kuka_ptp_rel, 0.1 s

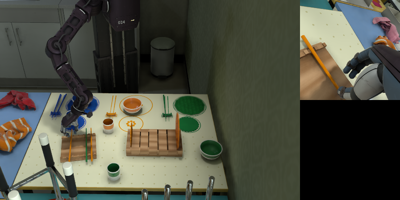R joints 57 54 -103 76 44 -69 135, 433 -422 83, 0 3 -100, 4 -100 -3, 23, tips 12 22 104, 20 57 105, 5 57 105, -8 34 55, -18 33 50. Torso joints 811. Base. Camera 1644 -558 1177, -72 33 -61, 41 91 1

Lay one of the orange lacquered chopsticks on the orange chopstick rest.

PTP_REL {A1 -0.52, A2 -4.60, A3 0.72, A4 -9.22, A5 3.06, A6 -0.76, A7 -0.54}
GRIP(23.0)
